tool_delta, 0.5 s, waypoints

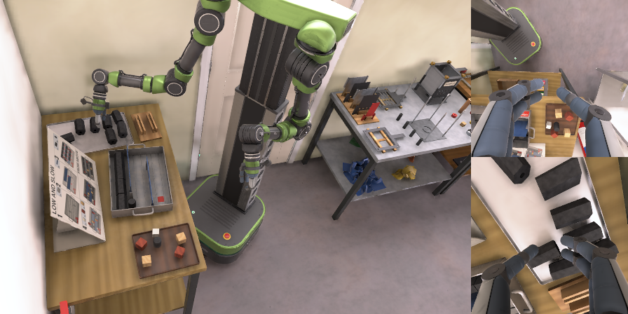R -459 1381 1316, -8 100 0, -2 0 100, 34, tips 0 -26 145, 12 25 146, -12 25 146. L 238 1221 905, 0 100 0, 26 0 -96, 21, tips 0 20 146, 12 -18 146, -12 -19 147. Base. Camera 1484, 12 76 64, 99 -16 0

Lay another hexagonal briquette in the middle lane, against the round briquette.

R534545500502502473557t500471500i500528500m500529500 L500500500500500500499i500500500m500500500
